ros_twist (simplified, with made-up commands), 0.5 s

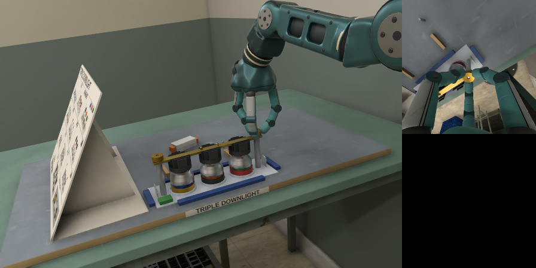R 533 159 934, 0 0 -100, -86 -52 0, 17, tips 0 -17 150, 13 8 151, -16 9 151. Base. Camera -170 391 1219, 92 -14 -36, -19 -97 -11

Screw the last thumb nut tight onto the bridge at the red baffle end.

twist: {linear: {x: 0.000, y: 0.000, z: 0.000}, angular: {x: 0.00, y: 0.00, z: 0.00}}
gripper: {position: 0.028}
thumb: {thumb_x: 0.000, thumb_y: -0.067, thumb_z: 0.034}
index: {index_x: 0.074, index_y: 0.042, index_z: 0.052}
middle: {middle_x: -0.081, middle_y: 0.048, middle_z: 0.058}
cmd_vel: {linear: {x: 0.000, y: 0.000}, angular: {z: 0.000}}
